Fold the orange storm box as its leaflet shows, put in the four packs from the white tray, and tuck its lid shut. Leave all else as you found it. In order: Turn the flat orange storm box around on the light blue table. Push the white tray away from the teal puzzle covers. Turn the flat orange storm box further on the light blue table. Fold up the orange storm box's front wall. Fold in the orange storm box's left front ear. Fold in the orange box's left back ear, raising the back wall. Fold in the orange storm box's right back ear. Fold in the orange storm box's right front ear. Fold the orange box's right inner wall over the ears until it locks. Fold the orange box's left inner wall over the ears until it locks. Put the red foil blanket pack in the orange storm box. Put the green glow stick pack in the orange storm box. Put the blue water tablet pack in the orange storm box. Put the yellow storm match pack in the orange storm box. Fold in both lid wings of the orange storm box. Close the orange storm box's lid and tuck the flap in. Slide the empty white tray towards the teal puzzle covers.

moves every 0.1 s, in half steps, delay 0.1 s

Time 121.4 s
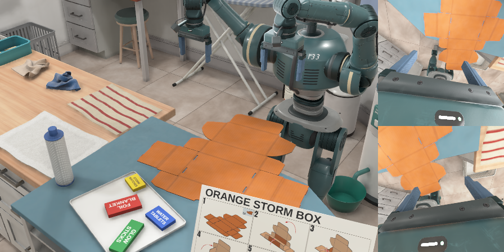C534 R500684643500600501422499562110e512643716 L566664563500600500421500562110e632633590

B503501498
B504500497
B504500497
B504500497
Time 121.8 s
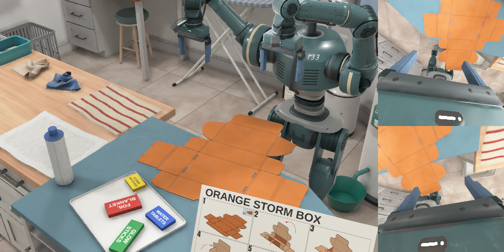C534 R499684643500600501422499563110e512643715 L565664563500600500422500562110e631633589

B505501497
B505501497
B505501497
B505500497
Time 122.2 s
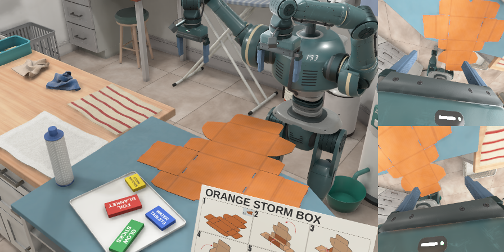C534 R498684642500600501423499563110e511643714 L563664561500600500422500563110e630633587

B505500498
B504501498
B503501498
B503500498
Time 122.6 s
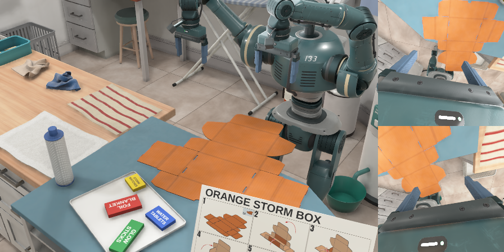C534 R497684641500600501423499564110e511643713 L561664560501600500423500563110e628633585

hold
hold
hold
hold
